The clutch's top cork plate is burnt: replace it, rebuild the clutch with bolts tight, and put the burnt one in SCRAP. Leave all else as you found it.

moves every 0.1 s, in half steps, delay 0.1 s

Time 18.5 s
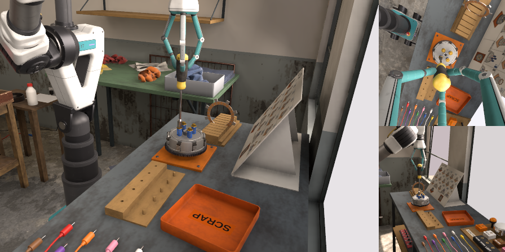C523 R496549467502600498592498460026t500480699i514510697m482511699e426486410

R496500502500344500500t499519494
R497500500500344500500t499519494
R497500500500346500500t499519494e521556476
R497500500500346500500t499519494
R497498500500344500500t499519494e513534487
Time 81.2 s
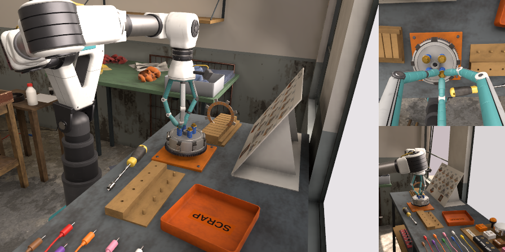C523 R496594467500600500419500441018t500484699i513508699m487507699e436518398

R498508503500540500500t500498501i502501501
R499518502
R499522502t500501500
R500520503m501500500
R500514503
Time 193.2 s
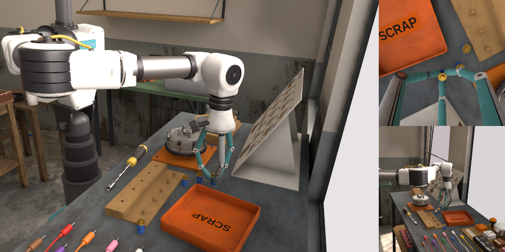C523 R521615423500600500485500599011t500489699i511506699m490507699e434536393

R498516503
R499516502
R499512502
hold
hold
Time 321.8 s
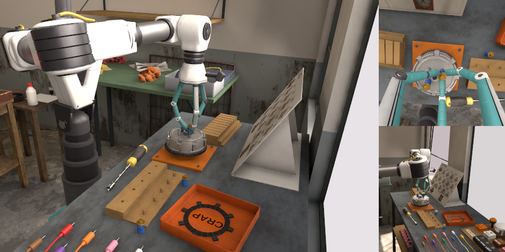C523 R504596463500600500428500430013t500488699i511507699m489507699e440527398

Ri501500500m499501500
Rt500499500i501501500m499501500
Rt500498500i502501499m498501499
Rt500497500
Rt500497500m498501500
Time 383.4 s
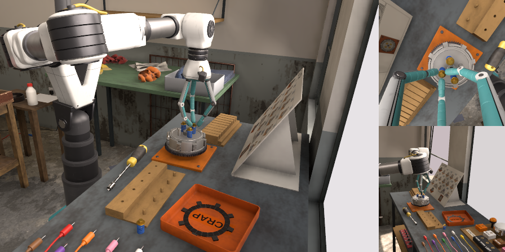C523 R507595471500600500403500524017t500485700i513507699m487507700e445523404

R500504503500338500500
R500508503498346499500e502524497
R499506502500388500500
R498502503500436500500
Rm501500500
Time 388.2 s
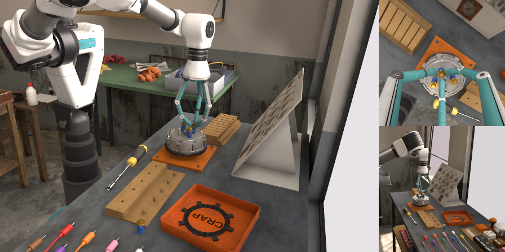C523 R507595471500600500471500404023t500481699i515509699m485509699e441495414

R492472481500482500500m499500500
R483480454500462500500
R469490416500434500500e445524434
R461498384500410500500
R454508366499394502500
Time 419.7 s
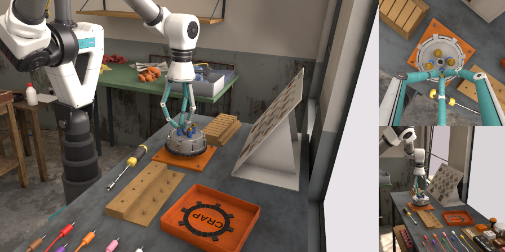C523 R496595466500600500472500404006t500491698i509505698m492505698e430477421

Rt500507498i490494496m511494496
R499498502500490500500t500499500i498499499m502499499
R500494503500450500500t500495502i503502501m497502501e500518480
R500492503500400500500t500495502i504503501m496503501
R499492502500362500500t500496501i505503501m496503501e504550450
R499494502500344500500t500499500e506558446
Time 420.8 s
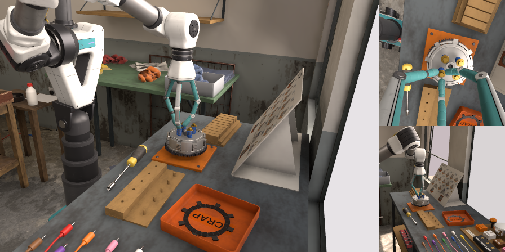C523 R496595466500600500585500448016t500485700i513507699m487507700e431490409

R499500502500338500500
R499498502498338499500
R498498503498338499500e507546478
R500498503498338499500
R500498503499340502500e506540482
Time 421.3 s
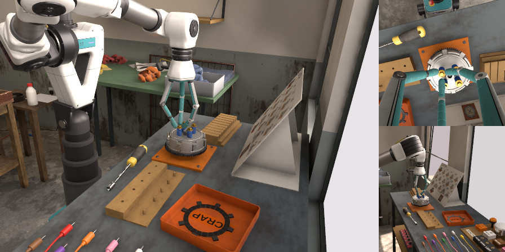C523 R496595466500600500584500554016t500485700i512507699m487507700e433500403

R500498503499340502500
R499498504499338502500e505538484
R499498504500338500500e504536485
R498498503500338500500
R499498502500338500500e503534487
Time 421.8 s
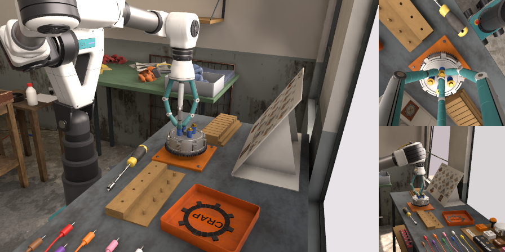C523 R496595466500600500488500599016t500485700i512507699m487507700e434508401

R499498502500338500500
R500498503500338500500e503530490
R498498503500338500500
R499498504500338500500e503528492
R498500503500338500500
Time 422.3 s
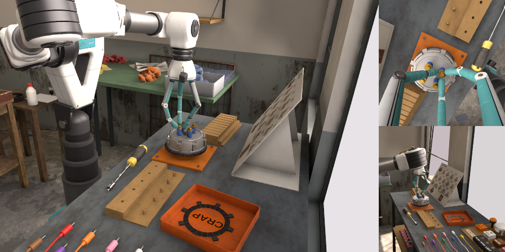C523 R496594466500600500406500533016t500485700i512507699m487507700e435514398

R500504503500338500500e505534491
R499506502500346500500
R498506503498388499500
R498506503500436500500
hold
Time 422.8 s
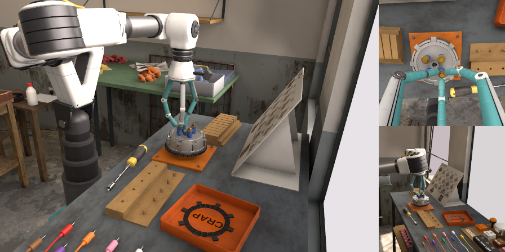C523 R496595466500600500425500434016t500485700i512507699m487507700e436520397

R500498503500492500500
Rm501500500
hold
Rt500506500i496497500m505498500
hold
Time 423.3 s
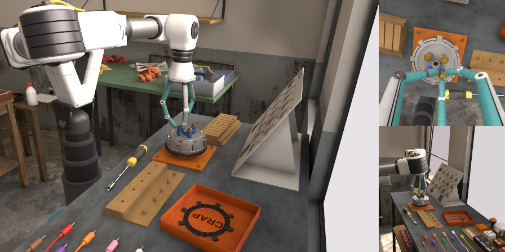C523 R496596466500600500433500426016t500486700i512507700m487507700e436521397

Rt500502499i497498499m503498499
Rt500506497i491495496m509494496
R499500502500528500500e497494498
R499500502500574500500t500506498i491495497m509495497
R499500502500620500500t500506498i491496497m508495497e495478504
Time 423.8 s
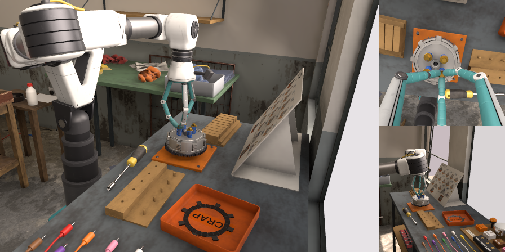C523 R496595466500600500429500430007t500490698i509504698m491505698e436521397

R500500503500648500500t500507497i490495496m510494496
R499502504500660500500t500508498i489494496m511494496e492470504
R499500504500662500500t500509497i487494495m513493495
R499500504500664500500t500510497i486493494m514492494
R499502504500662500500t500510496i485492493m515491493e492474504
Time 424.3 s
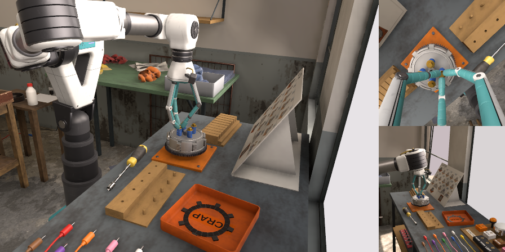C523 R496595466500600500403500523006t500491698i509504699m491505699e435515398

R499502504500662500500
R499500504498662499500
R499500504500662500500e492472507
R500500503500662500500
R500500503500662500500e491464511
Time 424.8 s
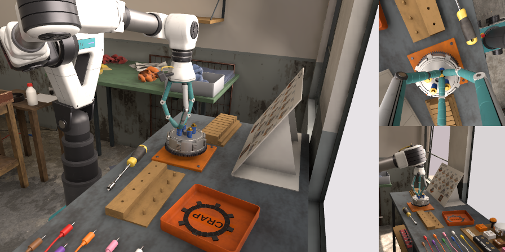C523 R496596466500600500478500598006t500491698i509504698m491505698e435510400

R500500503500662500500
R500500503500662500500e492462514
R500500503500664500500
R500500503500664500500e492462517
R500500503500662500500
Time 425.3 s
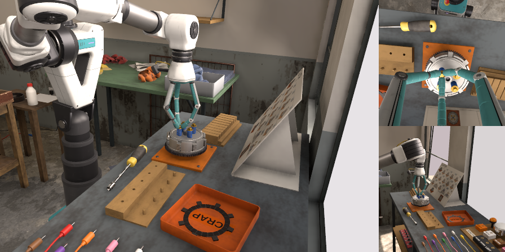C523 R496596466500600500579500562006t500491698i509504698m491505698e433503403

R500500503500662500500e493460519
R499500502500662500500
R499500502500662500500e492454527
R499500502500662500500
R499502502500662500500
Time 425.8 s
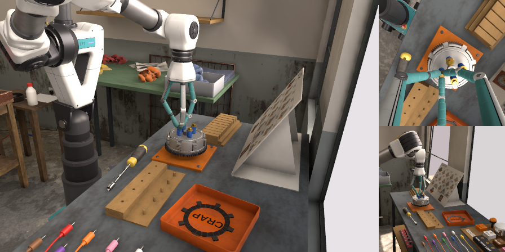C523 R496596466500600500590500456006t500491698i509504698m491505698e432494407

R499502502500662500500e495454536
R499502502500662500500
R500502503500662500500e495446549
R499500502500636500500
R499500502500588500500
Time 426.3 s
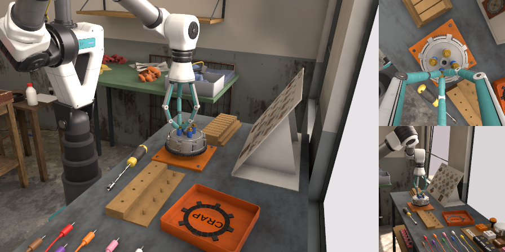C523 R496596466500600500500500400006t500491698i509504698m491505698e431484415

hold
hold
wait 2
Ri485492494m515491494
R498498503t500505498i490495496m509494496
R498492503t500495500i501502499m499500499
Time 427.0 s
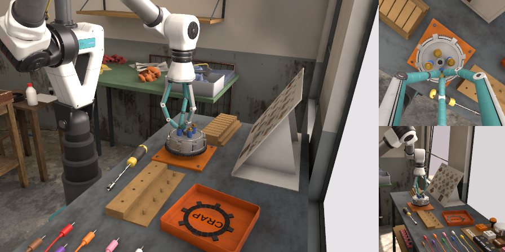C523 R496596466500600500472500404006t500491698i509504698m491505698e430480418

R498484503t500489502i508506501m492505501
R499472504t500488502i510507501m490506501
R498462503498496499500t500493502i508505502
R498466503497478498500i503502501
R493472502495452496500
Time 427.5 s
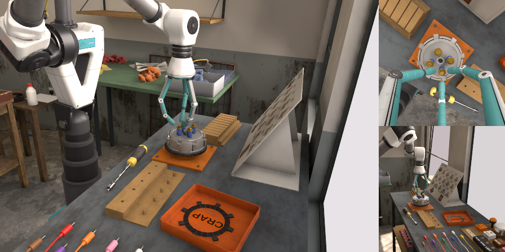C523 R496592466501600500473500404030t500479700i518511700m482511699e429479418

R483480502495416494500e477514467
R473484502495386491500e468524450
R464490500495366486500e455534435
R458494498497358485500e447546421
R458498495499356484500t500501499m500499500e442558415
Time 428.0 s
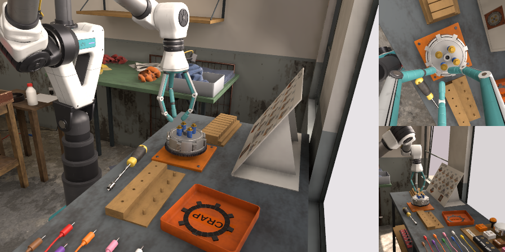C523 R492588466507600499538497408030t500479700i519511700m482511699e424482412

R458498495504354485500e440570414
R461500495508354486500e441578416
R464502495510354487500e448582424
R466504494513354490500e461582437
R468508496513354493500e478578450
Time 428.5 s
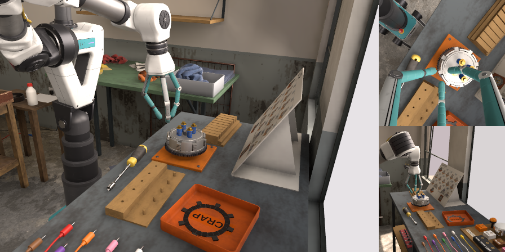C523 R485588465512598514598491482029t500480699i519511700m481510699e412494395

R472510496515354497500e500572464
R476514499516354499500e523568477
R480518500516354502500e546558493
R480520503515352504500e565554505
R482524504514352508500e582548518
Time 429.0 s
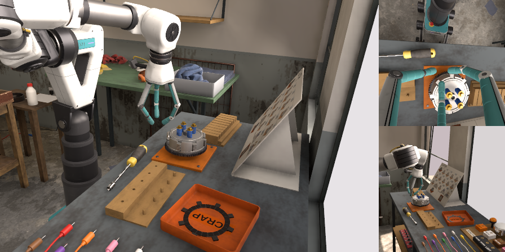C523 R478591465491596527568486572029t500480699i519511700m482510699e413508389

R482526507513352510500e597544532
R483528509510354513500e603536544
R481528511506354515500e604534552
R480530513503354515500e603530560
R479528514501354516500
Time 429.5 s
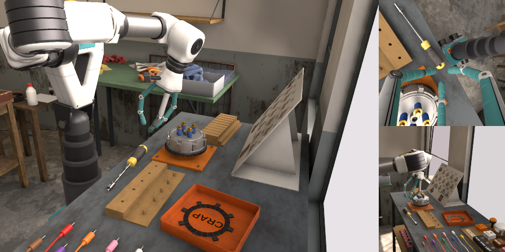C523 R473597464462592509476481595029t500480699i519511700m482510699e432516395

R476528514498354516500e586502572
R472530516493354515500e573466582
R469530514489354514500e560448582
R467528513489358511500e547432587
R468524508490378510500e531448567
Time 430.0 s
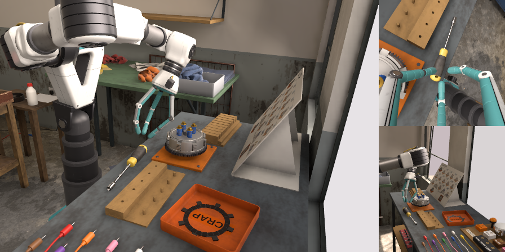C523 R468603464466587465408476531029t500480699i519511700m482510699e449515411

R475520506489404507500e522466547
R482512504495440504500
hold
hold
R499498502500498500500
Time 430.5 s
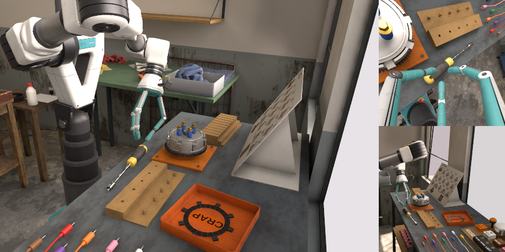C523 R465606463487584448406473481029t500480699i518511700m482510699e454508421

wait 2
Rt500494500i506503500m494504500
hold
Rt500493500i506503500
Ri506504500
Ri506504500m499501500
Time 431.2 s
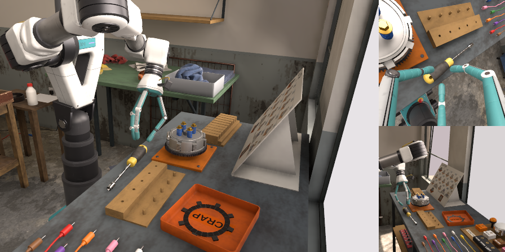C523 R465606463487584448406473481042t500473699i524514700m476514699e454508420

Ri506504500
Ri506503500
Ri506503500
Ri506503499
hold
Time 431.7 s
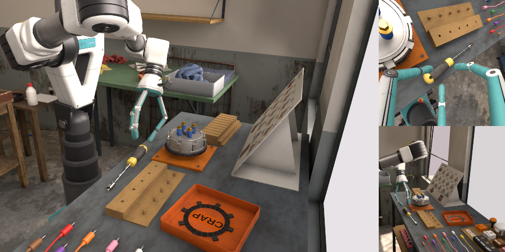C523 R465606463487584448406473481052t500471699i534520700m475515699e454508420

Ri503502500
hold
hold
R496510499
R494524495
R490542487
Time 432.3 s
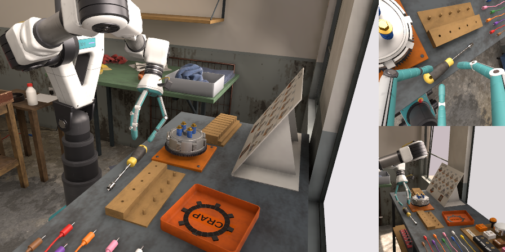C523 R465606463487584448406473481056t500471699i539522700m475515699e454508420

R489550484
R489548484
R493542487
R495530491
R496522492
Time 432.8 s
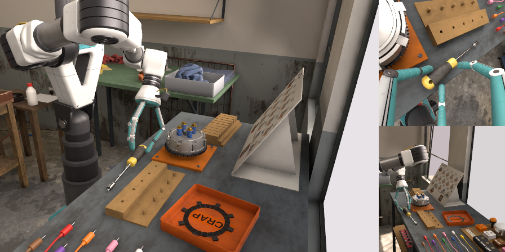C523 R464615460487584448406473481056t500471699i539522700m475515699e455514418

hold
hold
R499500502
hold
hold
Rt500509500m508495500
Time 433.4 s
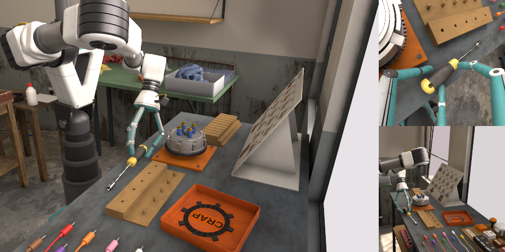C523 R463618459487584448406473481056t500471699i539522700m475515699e455516417

hold
hold
Rt500507500m507495499
Rt500510499m510492498
Rt500512499m513489498
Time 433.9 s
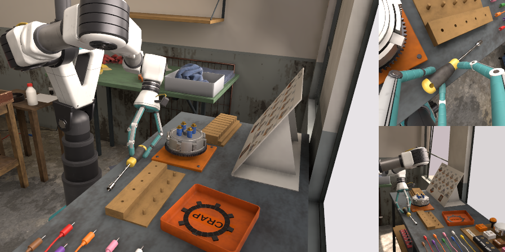C523 R463618459487584448406473481048t500478700i539522700m480514700e455516417

Rt500512497m513486496
Rt500512496m514483494
Rt500511495m511481494
hold
hold
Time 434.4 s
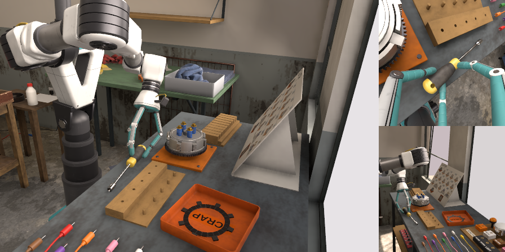C523 R463618459487584448406473481047t500479700i539522700m480513701e455516417

hold
R499480502
R497460498
R496430489
R493410482e453440476
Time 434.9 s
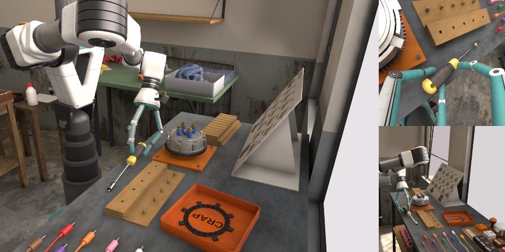C523 R463615458487584448406473481047t500479700i539522700m480512701e454515417

R491398473e439432468
R487396465e427416474
R484398455e414410474
R483402444e406422468
R481410437e398434462
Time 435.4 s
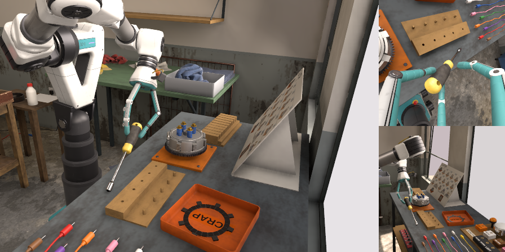C523 R461596451487584448406473481047t500479700i539522700m479511701e442500411

R480418431e394440464
R481432437e405452469
R484448449e424470474
R489468469
hold
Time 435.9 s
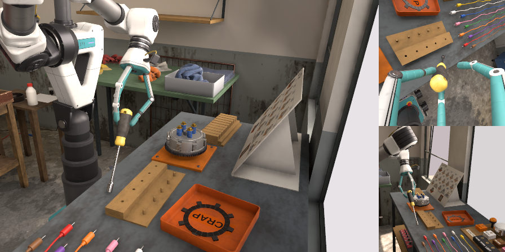C523 R458582439487585448406474481047t500479699i539522700m479511701e423488405

hold
hold
hold
Rt500499500i495497500m505499498
Ri490494500
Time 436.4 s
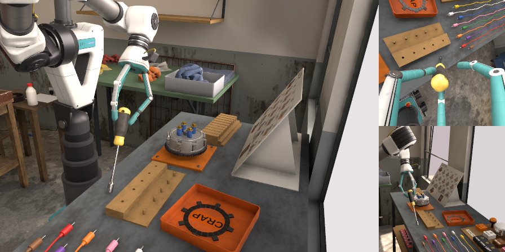C523 R458581437487584448406473481047t500479699i539522700m479511701e420488404

Ri490494500
Rt500501500i489494500m502498499
Rt500501500i489494500
Ri489494500
Rt500502499i499499499m503497498
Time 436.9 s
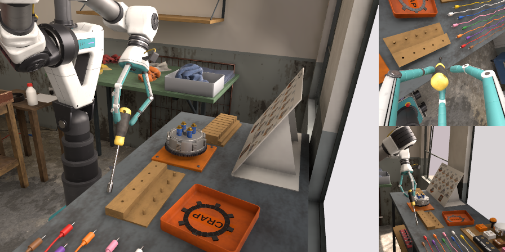C523 R458581437487584448406473481035t500476700i521513700m481512700e420488404

Rt500510497i493496497m513492496
Rt500518494i485491493m522486491
Rt500522493i479488492m526482489
Rm523480489
Rm522479489
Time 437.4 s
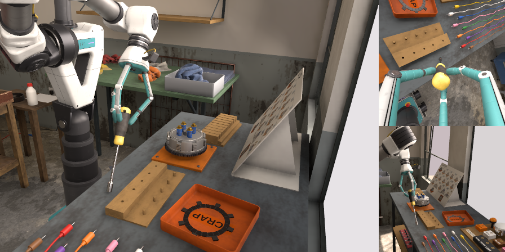C523 R458581437487584448406473481026t500479698i515508697m485513699e420488404

hold
Rm522478489
hold
hold
R500482503
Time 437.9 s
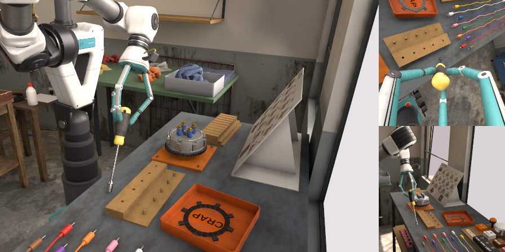C523 R458581437487584448406473481026t500479699i514508697m485513699e420488404

R500466503i484492494m521477489
R507438511503498500500e468472506
R515416519507496498500e454448520
R530396533515492497500e452446523
R541386545521488496500e458456518
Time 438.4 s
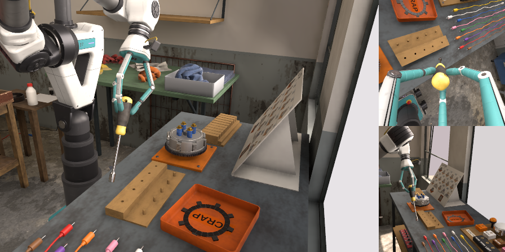C523 R459572438488586450406474479026t500479699i514508697m484512699e416484405

R550384549524484496500e470474510
R556386548526484495500m521476489e481484508
R559392548526484495500e494490508
R560402549528484496500e504494508
R563420549527482498500e517500508
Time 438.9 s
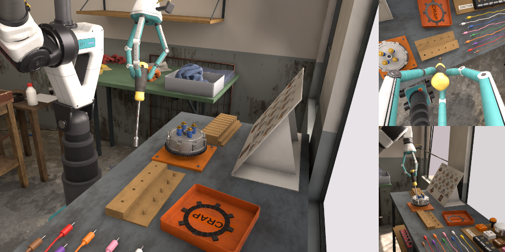C523 R470550449495593465408482466026t500478699i513508697m483511699e411477409

R566438546527482498500e526508505
R567460544527484498500e533514503
R570478544527484498500
R573492543527484498500t500520494i486491494m522476489e552536495
R574500542526484500500
